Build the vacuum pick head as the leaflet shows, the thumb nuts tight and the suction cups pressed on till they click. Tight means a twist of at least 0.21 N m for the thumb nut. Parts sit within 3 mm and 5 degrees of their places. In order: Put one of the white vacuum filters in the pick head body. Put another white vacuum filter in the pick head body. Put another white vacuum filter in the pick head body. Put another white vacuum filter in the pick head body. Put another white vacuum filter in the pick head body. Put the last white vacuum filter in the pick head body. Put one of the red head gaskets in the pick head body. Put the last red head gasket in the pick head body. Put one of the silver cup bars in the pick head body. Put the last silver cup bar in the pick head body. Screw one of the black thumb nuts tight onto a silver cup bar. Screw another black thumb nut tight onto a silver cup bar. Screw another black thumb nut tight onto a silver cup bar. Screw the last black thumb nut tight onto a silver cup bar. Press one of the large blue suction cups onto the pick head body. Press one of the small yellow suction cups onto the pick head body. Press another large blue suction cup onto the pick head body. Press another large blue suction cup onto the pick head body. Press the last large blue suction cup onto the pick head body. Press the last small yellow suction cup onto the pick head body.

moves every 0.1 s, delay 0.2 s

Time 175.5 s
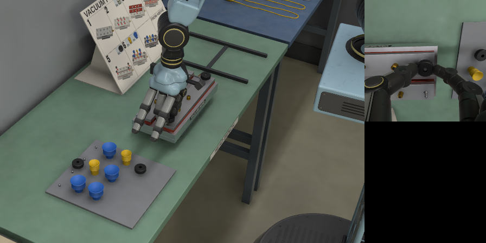C538 R500759588500600500449500414024t500475675i530624657m500523677r470626656e549585591

R500499501500531500500
R500499501500543500500
R499499501500551500500
R499499501500554500500
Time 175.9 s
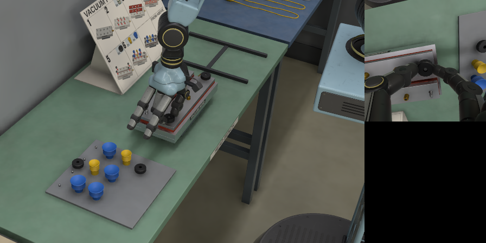C538 R500759588500600500431500428024t500475675i530626655m500523677r470626656e549585588

R499499501501555500500
R499499501501555500500
R499499501500554500500e501504470
R499499502500554500500
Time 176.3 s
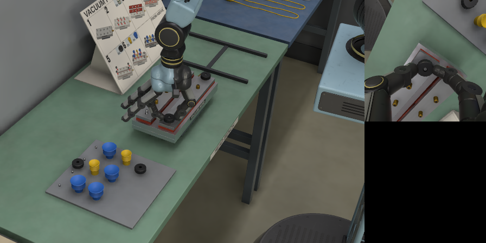C538 R500759588500600500400500500024t500475675i530626655m500522677r470626656e549585578

R499499502501554500500
R499499502501554500500
R499499502500553501500
R499499502500551501500
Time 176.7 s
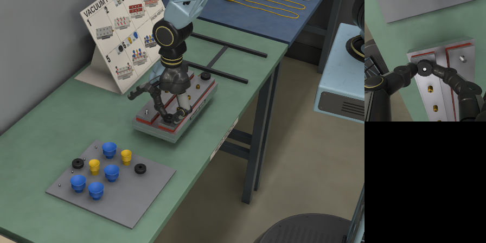C538 R500759588501600500441500581024t500474675i530626655m500522677r470626656e550589562

R499499502501549500500e503511469
R499499502501549500500
R499499502501548500500
R499499502500547500500e502513472
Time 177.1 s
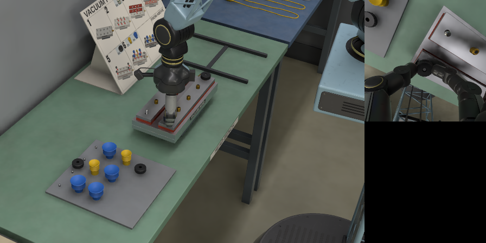C538 R500759588500600499506501600024t500474675i530626655m500521677r470626656e550591553

R498499502500546500500
R498499502501545500500
R499499502501544500500
R499499502500544501500e502514477
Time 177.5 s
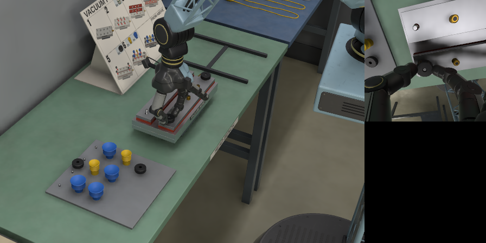C538 R500759588500600499577500564024t500474675i530626655m500522677r470626656e551598539

R499499502500534500500
R499499502500516500500
hold
hold
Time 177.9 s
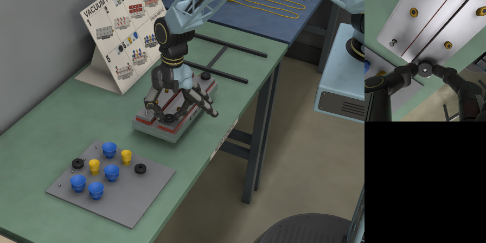C538 R500759588500600500599500516024t500475675i530626655m500522677r470626656e552602532

R500500500
hold
hold
hold
hold
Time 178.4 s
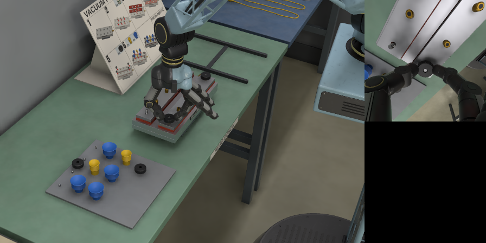C538 R500759588499600500599501513024t500476674i530626655m500523677r470626656e552602532

R500500501500503499500
R500500501500505499500
hold
R500500500500502500500
hold
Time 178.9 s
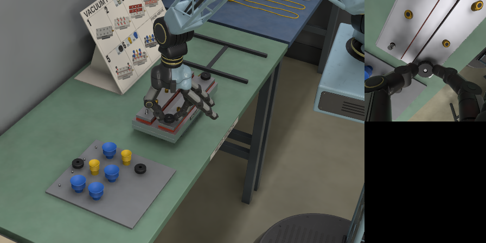C538 R500759588500600500599500511024t500476674i530626655m500523677r470626656e552603532

hold
R500499500t500511496m500483493
Rt500500499m500499500
Rt500499500m500501500
hold
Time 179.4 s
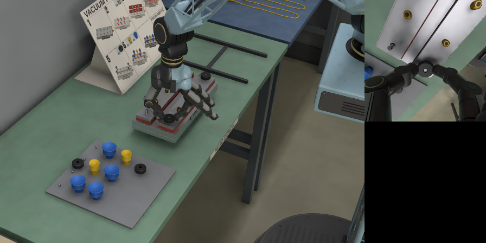C538 R500759588500600500600500510026t500475675i530626655m500524678r470626656e552603531

Rt500499500
Rm500500499
Rt500495500m500504500
Rt500493501i500499501m500506500r500499501
R500499501
R500494501t500497501m500502500
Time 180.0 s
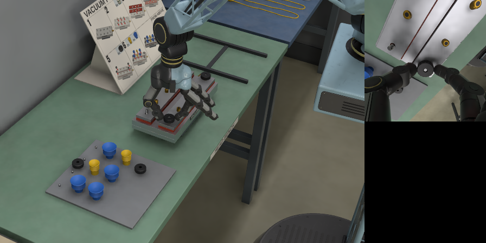C538 R500759588500600500600500509033t500471675i530626655m500527678r470626656e552603531

R499488500
R491483495500495500500i500500501
R479482489500488500500
R466487483500480500500
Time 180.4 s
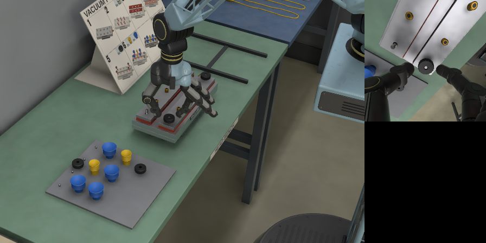C538 R499754587500600500599500512040t500467676i530625656m500531678r470625656e554600531

R457495478500472500500e492511497
R454499477500468500500
R456501478500467500500
R459500480500466501500
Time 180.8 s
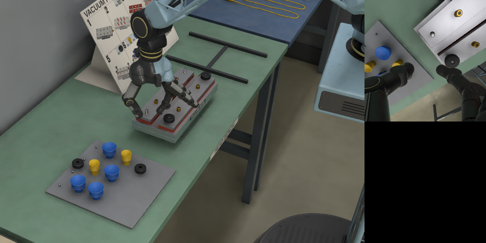C538 R484750580501600500590499543040t500467676i530625657m500531678r470625656e553602530

R460500481499466501500
R461500481499466501500
R462500481499467501500e486513509
R462500481499467501500
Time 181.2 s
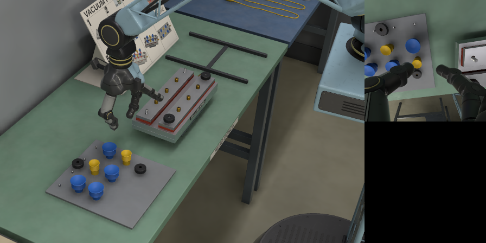C538 R465750571501600500556499583040t500467676i530625657m500531678r470625657e547607533

R461501479499466501500
R460509481499467501500
R460519481499467501500
R470529485499472501500
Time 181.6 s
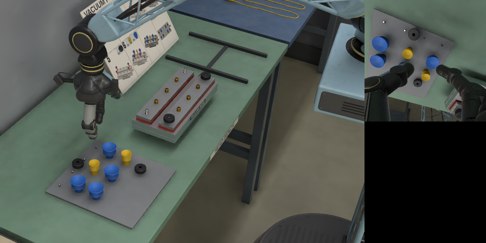C538 R448751563501600500507500600040t500467676i530625657m500531678r470625657e540614537

R483534492499478501500
R493529497499486501500
R497520499500492501500e494514500
R500511500e498506498
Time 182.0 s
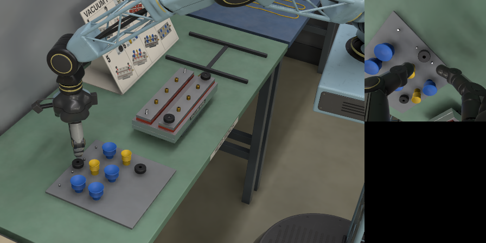C538 R437764557501600500468500595040t500467676i530625657m500531678r470625657e531627542

R501505500500499501500e500501499
Re501499500
hold
hold
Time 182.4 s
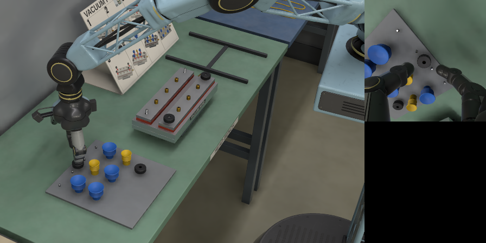C538 R436768557501600500463500593040t500467676i530625657m500531678r470625657e529631542

R502502500
R503507500499501501500
R503513500
R502516500500500500500
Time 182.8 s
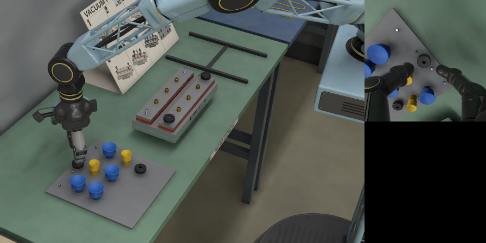C538 R437769557500600500463500593040t500467676i530625657m500531678r470625657e529631542

R501516500
R501514500
R501511500
R500508500
